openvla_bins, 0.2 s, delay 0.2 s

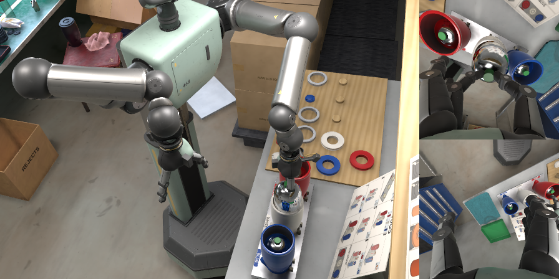R -77 104 1148, 11 63 77, 64 -64 43, 126, tips 0 -75 145, 23 74 147, 0 74 147, -23 74 147. L 261 144 1407, 13 63 76, 4 77 -64, 14, tips 0 16 143, 23 -77 145, 0 -15 146, -23 -78 145. Base. Camera 2300, -12 -63 -76

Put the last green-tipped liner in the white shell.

128 128 128 128 128 128 255 128 128 128 128 128 128 128 128 128 128 128 128 127 126 124 129 134 135 0 128 128 128 128 128 128 128 128 128 128 128 128 128 128 128
